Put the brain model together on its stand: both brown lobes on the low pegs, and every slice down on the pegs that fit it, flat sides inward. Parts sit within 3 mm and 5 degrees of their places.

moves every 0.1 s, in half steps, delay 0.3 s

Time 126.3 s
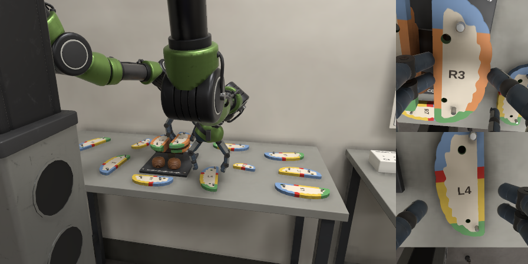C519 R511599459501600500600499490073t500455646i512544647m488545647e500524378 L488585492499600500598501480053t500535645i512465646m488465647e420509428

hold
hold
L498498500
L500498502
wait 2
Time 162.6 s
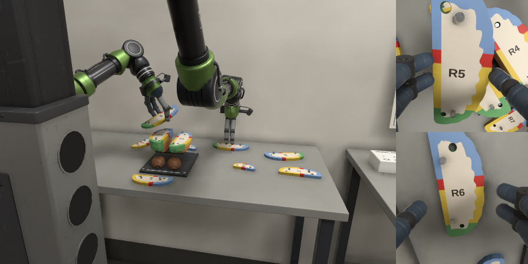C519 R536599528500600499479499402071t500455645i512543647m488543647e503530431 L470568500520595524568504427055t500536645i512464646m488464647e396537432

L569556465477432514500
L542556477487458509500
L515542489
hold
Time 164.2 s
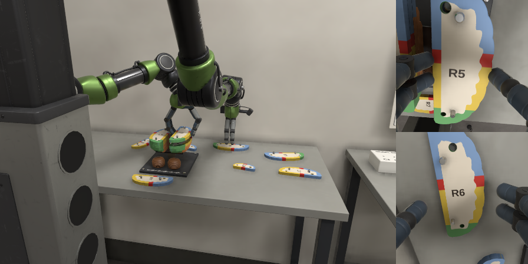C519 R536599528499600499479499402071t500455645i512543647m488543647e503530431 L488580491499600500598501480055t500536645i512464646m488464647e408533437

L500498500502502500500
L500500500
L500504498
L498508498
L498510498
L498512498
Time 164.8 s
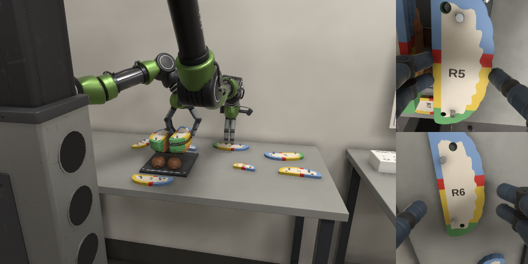C519 R536599528499600499479499402071t500455645i512543647m488543647e503530431 L489580492498600501598502480055t500536645i512464646m488464647e408533437

L496512498
L496510498
hold
hold
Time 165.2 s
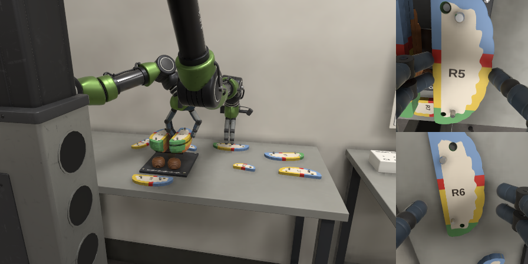C519 R536599528499600499479499402071t500455645i512543647m488543647e503530431 L489582492498600501598502479055t500536645i512464646m488464647e408533437

hold
hold
R498512498 Lt500493499i500506499m500506499
R498528498 Lt500499500i500500501m500500501
R498538498 L498496500t500501500i500498500m500498500
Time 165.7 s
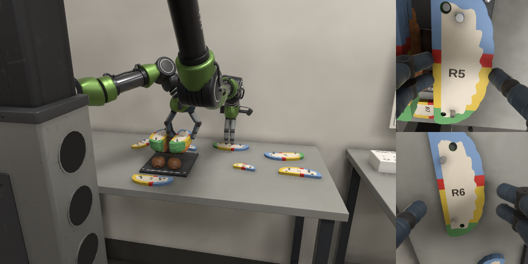C519 R536599528499600499479499402071t500455645i512543647m488543647e503530431 L488583492498600501598502479055t500536645i512464646m488464647e408533437

R498540498t500504500i500496500m500496500 L498492500t500503500i500497500m500497500
R498532500t500505500i500495500m500495500 L498476500t500504500i500497500m500497500
R498524500t500505500 L492458497t500504500i500497500m500496500
Rt500505500i500495500m500495500 L459438489m500497500
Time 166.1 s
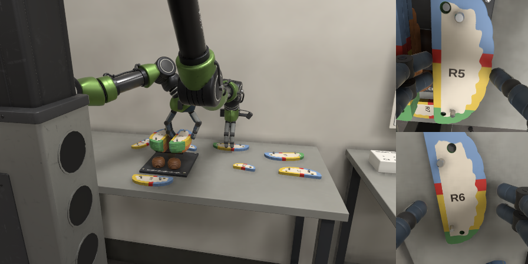C519 R536603528499600499479499402071t500455645i512543647m488543647e504530431 L488583492498600501598502479059t500538645i512462647m488462647e408533437

Rt500505500i500495500m500495500 L416430477t500502500
Rt500505500i500495500m500495500 L370444466
Rt500505500i500495500m500495500 L341464457498500500500t500499501
R496498496t500501500i500499500m500494500 L325484454498500500500t500495500i500503500m500503500
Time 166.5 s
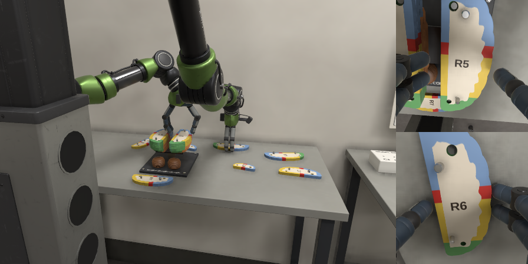C519 R536607529499600499479499402059t500461645i512537647m488537647e504529433 L486576491499600501598502479066t500542645i512459647m488459647e407534436

R496494498t500503499i500497499m500497499 L319496452t500498500i500502500
R496478498t500509499i500494499m500494499 L323514452498500500500t500495499i500504499m500504499
R494456496500496500500t500515497i500490498m500491498 L329536455t500501500i500501500m500501500
R477416482500480498500m500490498 L349576458
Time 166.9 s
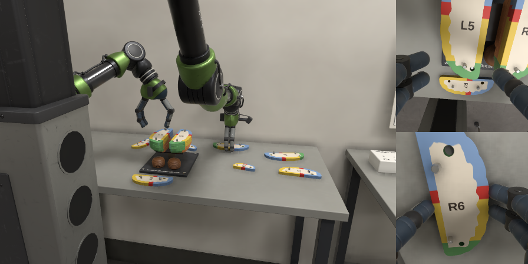C519 R536607528499600499479499402055t500462646i512535647m488534647e504529433 L462571485500600501598500479063t500540646i512460647m488460647e393539427

R458382467500460500500t500514497i500489498m500489498 L370606464i500499500m500499500
R438362451500442500500i500488498 L404604470
R424358442500430500500 L433582479
R413376433500418500500 L463548487
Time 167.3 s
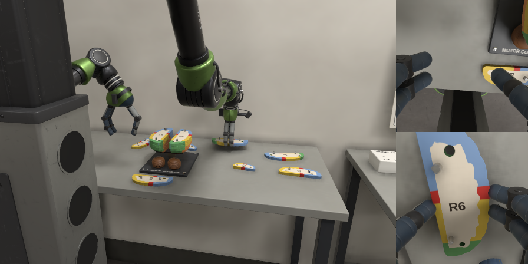C519 R534599527500600499484499401053t500465645i512534647m488534647e503530430 L436577479500600500598500480061t500539645i512462647m488461647e379541410

R405404426498410500500
R398440422498402500500 L494508498500500500500
R394468418498400502500
R390486415498398502500 L498500498
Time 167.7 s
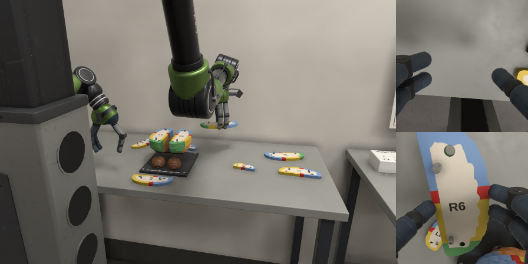C519 R522579518501600500522499402053t500465645i512534647m488534647e499535421 L425590476500600500598500480062t500540645i512461646m488461647e376540400

R390494415498396502500
R390500415500396502500
R394506419500400502500
R415518435498420502500
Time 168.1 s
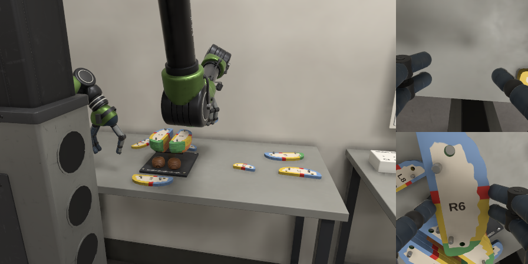C519 R506573505502600499569498428053t500465645i512534647m488534647e495538413 L425591476500600500598500480062t500540645i512461646m488461647e375540399

R441528453498444502500
R468524473498468502500
hold
hold
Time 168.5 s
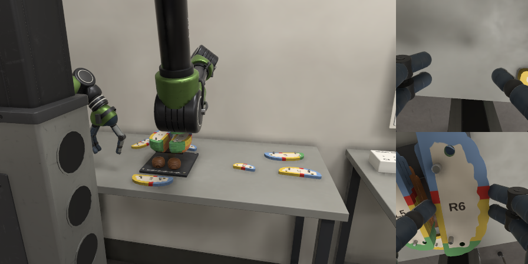C519 R490575494502600500596498470053t500465645i512534647m488534647e492539406 L425591476500600500598500480062t500540645i512461646m488461647e375540399

hold
R498500498
hold
hold
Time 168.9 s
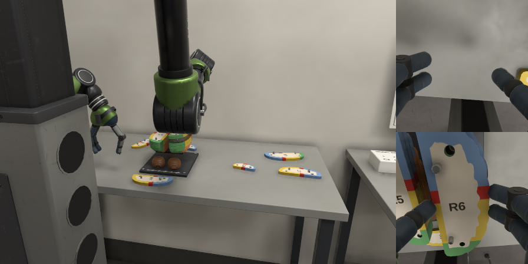C519 R487577491501600500598499480053t500465645i512534647m488534647e491540405 L425591476500600500598500480062t500540645i512461646m488461647e375540399

hold
L500500498
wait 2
R502498498
R504500500
R506500500
hold
R502500500
R500504500
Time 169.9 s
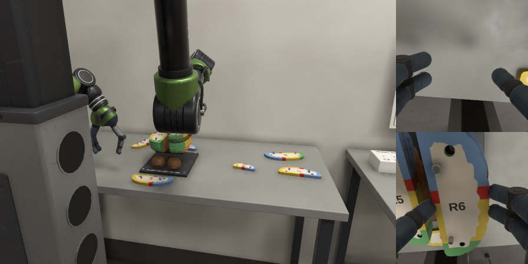C519 R488577492501600499598499480053t500465645i512534647m488534647e491539405 L425591476500600500598500480062t500540645i512461646m488461647e375540399

R500508498
R500510498
R500512498
R500512498
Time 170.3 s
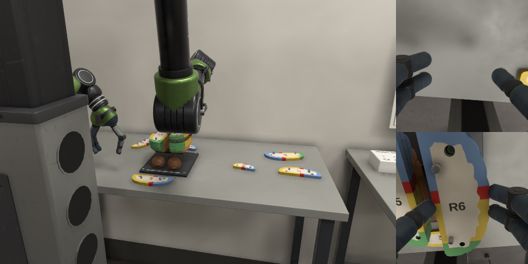C519 R488578492501600499598499480053t500465645i512534647m488534647e491539405 L425591476500600500598500480062t500540645i512461646m488461647e375540399

R500510498
R500506498
hold
hold
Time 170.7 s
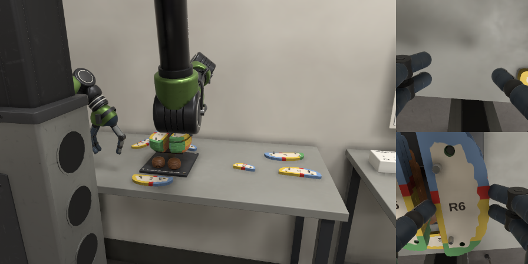C519 R488580492501600499598499480053t500465645i512534647m488534647e491539405 L425591476500600500598500480062t500540645i512461646m488461647e375540399

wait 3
Rt500507499i500494499m500494499
R500498498t500499500i500499500m500499500
Rt500499500i500502500m500502500
Rt500498500i500503500m500503500
Rt500497500i500504500m500504500
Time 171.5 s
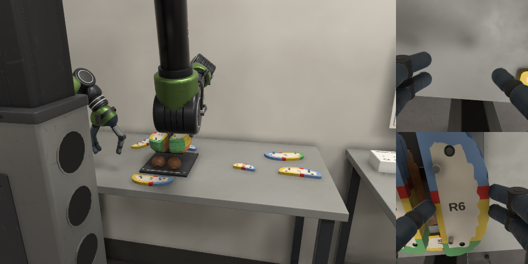C519 R488581492501600499598499480054t500463645i512534647m488534647e491540405 L425591476500600500598500480062t500540645i512461646m488461647e375540399

Rt500496500i500505500m500505500
hold
Ri500502500
R500498498m500501500
R500496498
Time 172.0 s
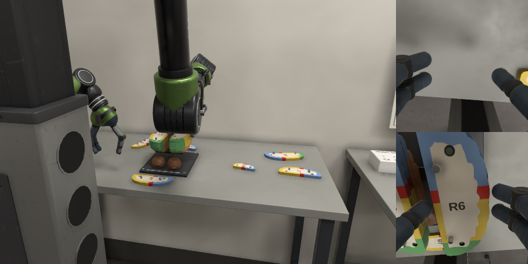C519 R488581492501600499598499480063t500460645i512539647m488539647e491540405 L425591476500600500598500480062t500540645i512461646m488461647e375540399

R500486498
R500468498
R522448502502510500500
R562432505500526500500
R608438510500544500500
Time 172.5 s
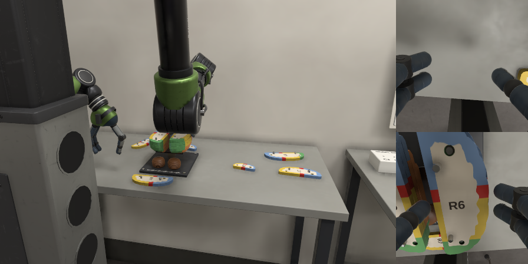C519 R488580492501600500598499480065t500459645i512540647m488541647e491540405 L425591476500600500598500480062t500540645i512461646m488461647e375540399

R647458516500560500500
R669492519500568498500t500497501i500503500m500503500
R677522520500572498500
R677544518500572498500i500503500
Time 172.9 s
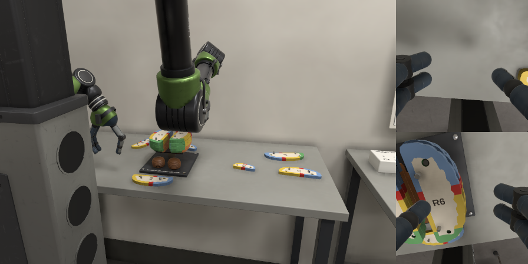C519 R499570493501600500594499466065t500459645i512540647m488541647e493539407 L425591476500600500598500480062t500540645i512461646m488461647e375540399

R675558518500572498500t500499500
R675562518500570498500
R673566518500570498500
R675566518500570498500 L500500498
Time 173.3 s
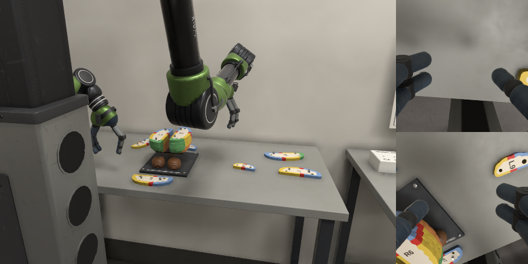C519 R527573497500600499574499432070t500456646i512543647m488543647e499538411 L425591476500600500598500480062t500540645i512461646m488461647e375540399

R675566518500572498500
R675566520502570496500
R673566520502570496500
R649562516500562496500
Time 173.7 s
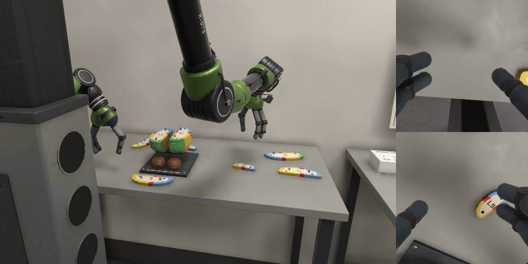C519 R554584500499600498543499410071t500455646i512543647m488543647e508535416 L425591476500600500598500480062t500540645i512461646m488461647e375540399

R612554511500546496500
R568542505500528496500
hold
R510510499502506498500
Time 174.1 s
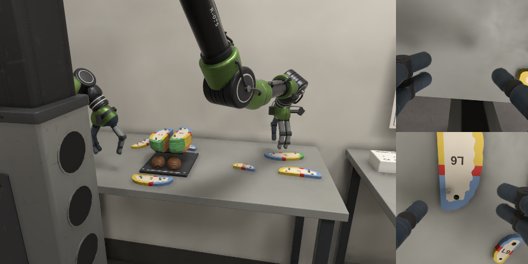C519 R581594503499600498507498400071t500455646i512543647m488543647e521528424 L425591476500600500598500480062t500540645i512461646m488461647e375540399

hold
hold
hold
R496514498
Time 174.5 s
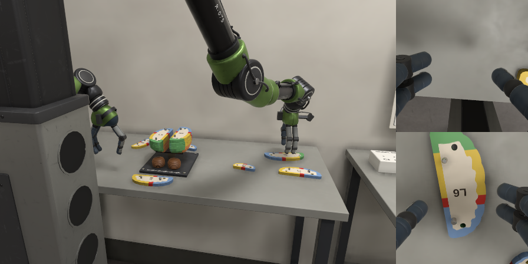C519 R587599504500600499498499400071t500455646i512543647m488543647e527524427 L425591476500600500598500480062t500540645i512461646m488461647e375540399

R496528496
R496540496
R496540496t500504500i500496500m500496500
R498532498i500495500m500495500
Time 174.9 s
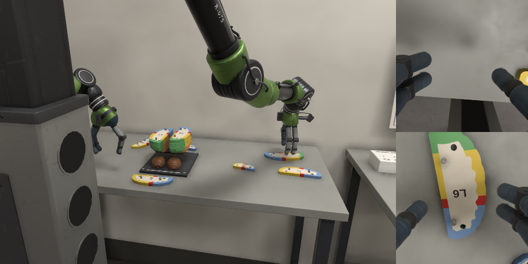C519 R587600503500600499498499400071t500455646i512543647m488543647e527524427 L425591476500600500598500480062t500540645i512461646m488461647e375540399

R498522498t500505500i500495500
R498512500t500505500i500495500m500495500
Rt500505500i500495500m500495500
Rt500505500i500495500m500495500
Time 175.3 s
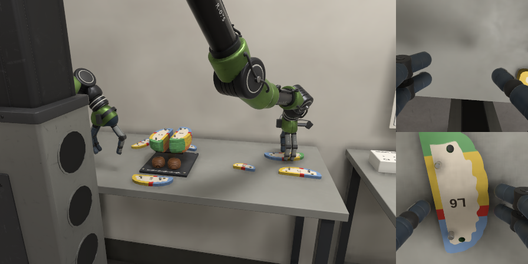C519 R587606503500600499498499400064t500459646i512540647m488540647e528523428 L425591476500600500598500480062t500540645i512461646m488461647e375540399

Rt500505500i500495500m500495500
R498498498t500500499i500499500m500499500
R498492498t500505499i500497499m500496499
R498464498t500511498i500493499m500493499
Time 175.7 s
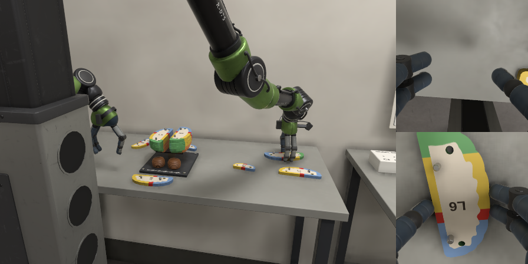C519 R587607503500600499498499400055t500463646i512535647m488535647e528523429 L425591476500600500598500480062t500540645i512461646m488461647e375540399

R500434502502500498500t500515497i500490498m500490498
R500436502m500490498
R498456500i500489498m500488498
Ri500488498
hold
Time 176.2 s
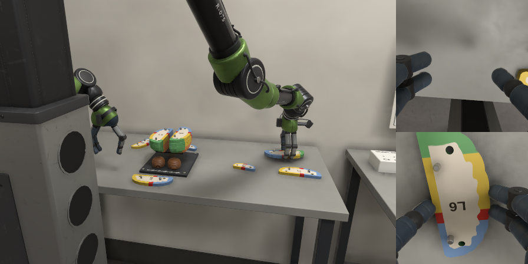C519 R587604503500600499498499400053t500464645i512534647m488534647e527524428 L425591476500600500598500480062t500540645i512461646m488461647e375540399

hold
hold
R498494498 L498494498
R498482498e504482502 L498484498e500486502
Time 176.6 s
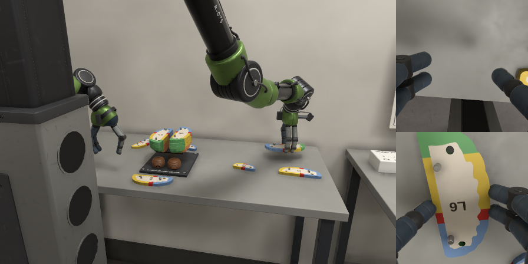C519 R587598503500600500498500400053t500465645i512534647m488534647e526525426 L425591476500600500598500480062t500540645i512461646m488461647e375540399

R498466498e504464502 L498468498e500468502
R498446498e504448502 L498450498e500452502
R498432498e502442502 L498434498e502444502
R498428498e500442500 L498428498e502442502
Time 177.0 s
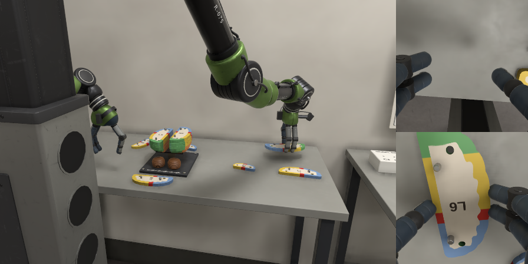C519 R587598504500600500498500400053t500465645i512534647m488534647e526525426 L425590476500600500598500480062t500540645i512461646m488461647e375539399

R498432498e502440502 L498434498e502442502
R498434498e502440502 L498438500e502442502
R498440498e502440502 L498442500e502442502
R498440500e502440502 L498442500e502442502
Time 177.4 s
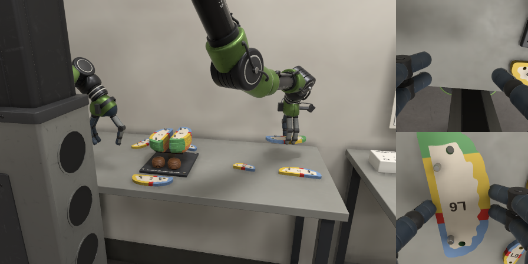C519 R587589504500600500498500400053t500465645i512534647m488534647e526517426 L425581476500600500598500480062t500540645i512461646m488461647e375531399

R498444498e502440502 L496446498e500442502
R498454498e504440504 L496456498e500444500
R496470498e504456504 L496472498e500460500
Re504476504
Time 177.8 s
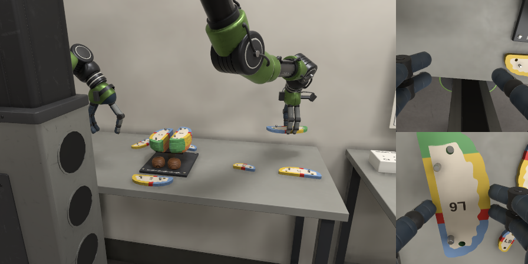C519 R587579503500600500498500400053t500465645i512534647m488534647e526507426 L425571476500600500598500480062t500540645i512461646m488461647e375522399

hold
R498494500
hold
hold
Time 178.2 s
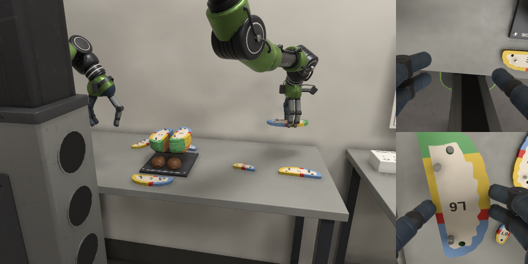C519 R587574503500600500498500400053t500465645i512534647m488534647e526500426 L425566476500600500598500480062t500540645i512461646m488461647e375515399

hold
R488502497500490500500
R476510496500476500500
R450524494500450500500
R428536494500424500500
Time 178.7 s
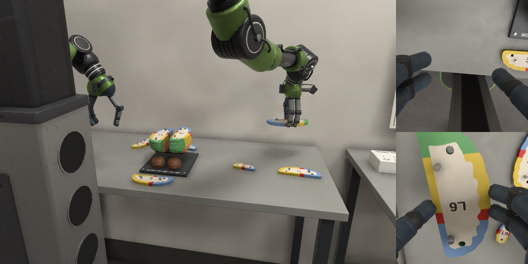C519 R587573504500600500498500400053t500465645i512534647m488534647e526500426 L425566476500600500598500480062t500540645i512461646m488461647e375514399

R412544493500408500500
R404546493502400500500
R402540492502398500500
R402530492504396498500
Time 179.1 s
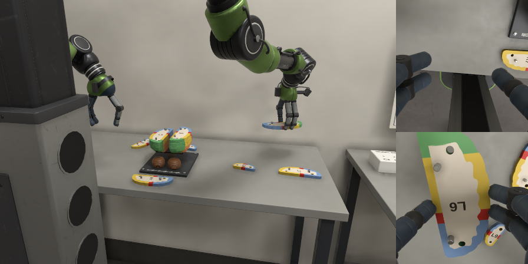C519 R581577503501600500520499402053t500465645i512534647m488534647e525500426 L425566476500600500598500480062t500540645i512461646m488461647e375514399

R402508492506396494500
R402486490509398493500
R404466491511400487500
R404454491515400483500
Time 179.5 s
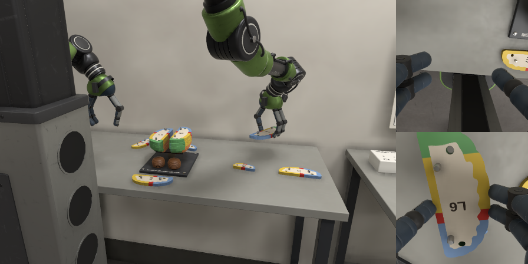C519 R567584502502600501569499427053t500465645i512534647m488534647e523501428 L425566476500600500598500480062t500540645i512461646m488461647e375514399

R407450489520402477500
R409450489524404472500
R409450487529408468500
R411450487529408464500
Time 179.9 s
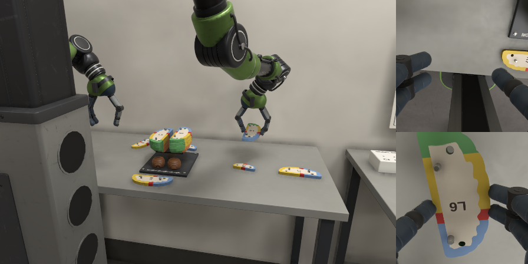C519 R551581501506599509597496475053t500465645i512534647m488534647e515505424 L425566476500600500598500480062t500540645i512461646m488461647e375514399

R409450487527410462500
R409450489523408460500
R407454489517408459500
R406458491513408457500
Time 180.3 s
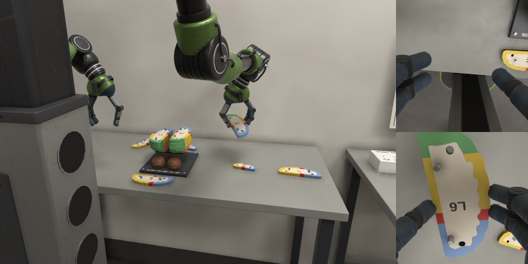C519 R537573500513595528594479525053t500465645i512534647m488534647e503511414 L425566476500600500598500480062t500540645i512461646m488461647e375514399

R404470491505408458500
R404482491499406460500
R404494491495406459500
R404500491493406459500
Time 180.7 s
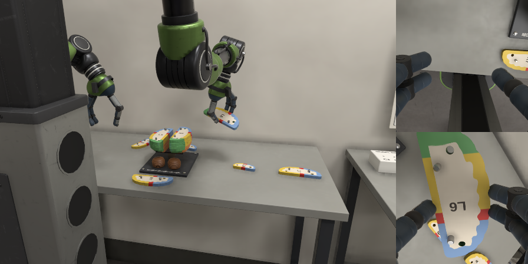C519 R523566499515587546564456563053t500465645i512534647m488534647e494514404 L425566476500600500598500480062t500540645i512461646m488461647e375514399

R404502491491406459500
R402504490489406461500
R404506491487406463500
R404508493485404463500
